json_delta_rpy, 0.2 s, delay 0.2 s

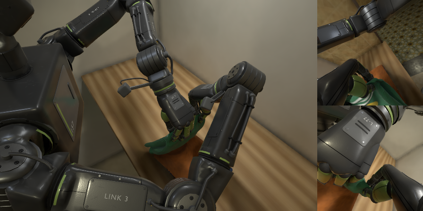R 462 -23 179, 0 3 -100, -47 88 3, 2, tips 20 33 125, 21 51 126, 3 49 125, -13 47 122, -27 49 110. L 370 -88 182, 0 3 -100, -48 88 3, 3, tips 10 -33 125, 21 -50 125, 6 -52 126, -13 -49 122, -27 -49 109. Base. Camera 275 -462 661, 11 73 -68, 98 -19 -5

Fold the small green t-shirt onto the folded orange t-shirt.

{"right": {"position": {"x": 3.5, "y": -7.5, "z": -9.1}, "rotation": {"roll": 0.8, "pitch": 0.6, "yaw": 0.0}, "grip": 0.00}, "left": {"position": {"x": 4.1, "y": -7.5, "z": -9.0}, "rotation": {"roll": 0.9, "pitch": 0.5, "yaw": 0.0}, "grip": 0.00}}
